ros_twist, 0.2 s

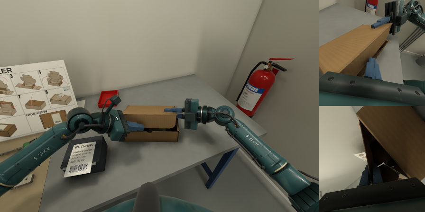R 507 -66 976, 35 92 -18, -45 0 -89, 8. L 455 44 952, 30 -76 -58, -93 -38 1, 0. Base. Head -4 41. Camera 114 -6 1354, 75 -5 -66, -7 -100 0

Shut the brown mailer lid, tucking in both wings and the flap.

right_twist: {linear: {x: -0.015, y: 0.002, z: -0.035}, angular: {x: 0.01, y: -0.35, z: -0.01}}
right_gripper: {position: 0.000}
left_twist: {linear: {x: -0.019, y: 0.002, z: -0.022}, angular: {x: 0.00, y: -0.02, z: 0.02}}
left_gripper: {position: 0.000}
cmd_vel: {linear: {x: 0.000, y: 0.000}, angular: {z: 0.00}}
head: {pan: 0.00, tilt: 0.00}
